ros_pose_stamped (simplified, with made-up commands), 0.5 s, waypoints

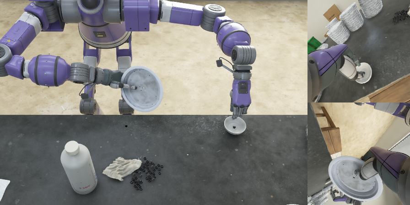R 393 178 105, 30 95 -6, -77 20 -61, 0, tips 17 42 122, 21 56 125, 6 54 124, -12 51 121. L 508 555 85, 3 0 -100, -100 1 -3, 11, tips 15 -28 124, 15 -65 125, 6 -43 75, -10 -40 66. Camera 1236 244 1003, -65 1 -76, 0 100 1
right_pose: {position: {x: 0.3926, y: 0.1780, z: 0.1050}, orientation: {x: -0.597, y: 0.419, z: 0.204, w: 0.653}}
right_gripper: {position: 0.0000}
right_thumb: {thumb_x: 0.0170, thumb_y: 0.0422, thumb_z: 0.1219}
right_index: {index_x: 0.0211, index_y: 0.0557, index_z: 0.1254}
right_middle: {middle_x: 0.0057, middle_y: 0.0538, middle_z: 0.1237}
right_ring: {ring_x: -0.0123, ring_y: 0.0512, ring_z: 0.1208}
left_pose: {position: {x: 0.5084, y: 0.5549, z: 0.0850}, orientation: {x: -0.702, y: 0.712, z: -0.012, w: 0.011}}
left_gripper: {position: 0.0113}
left_thumb: {thumb_x: 0.0149, thumb_y: -0.0278, thumb_z: 0.1242}
left_index: {index_x: 0.0153, index_y: -0.0648, index_z: 0.1254}
left_middle: {middle_x: 0.0062, middle_y: -0.0434, middle_z: 0.0748}
left_ring: {ring_x: -0.0099, ring_y: -0.0404, ring_z: 0.0659}

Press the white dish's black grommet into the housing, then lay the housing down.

right_pose: {position: {x: 0.4550, y: 0.1424, z: 0.0849}, orientation: {x: -0.665, y: 0.331, z: 0.007, w: 0.670}}
right_thumb: {thumb_x: 0.0176, thumb_y: 0.0813, thumb_z: 0.0959}
right_index: {index_x: 0.0181, index_y: 0.0208, index_z: 0.1025}
right_middle: {middle_x: 0.0051, middle_y: 0.0413, middle_z: 0.1159}
right_ring: {ring_x: -0.0114, ring_y: 0.0454, ring_z: 0.1179}
left_pose: {position: {x: 0.5116, y: 0.5787, z: 0.0581}, orientation: {x: -0.702, y: 0.712, z: -0.012, w: 0.013}}
left_thumb: {thumb_x: 0.0148, thumb_y: -0.0279, thumb_z: 0.1242}
left_index: {index_x: 0.0144, index_y: -0.0655, index_z: 0.1252}
left_middle: {middle_x: 0.0060, middle_y: -0.0433, middle_z: 0.0746}
left_ring: {ring_x: -0.0099, ring_y: -0.0402, ring_z: 0.0659}
